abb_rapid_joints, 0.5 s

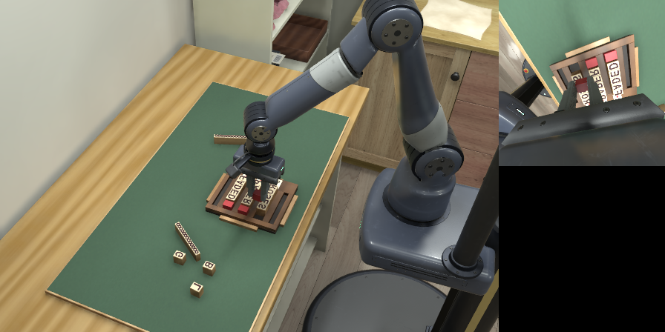R joints -21 30 101 0 49 -62, 427 140 91, 1 0 -100, 99 -12 1, 23. Torso joints 528. Base. Camera 151 1019 1079, 23 -68 -70, -94 -33 1
MoveAbsJ [-21.0,29.6,100.7,-0.4,49.3,-62.1], vmax, fine, tool0;
g_MoveTo 22.7;
Set_torso [528.3];
Set_base [0.0,0.0,0.0];

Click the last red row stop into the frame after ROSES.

MoveAbsJ [-25.4,32.7,101.2,-0.4,45.9,-60.4], vmax, fine, tool0;
g_MoveTo 9.7;
Set_base [0.0,0.2,0.0];
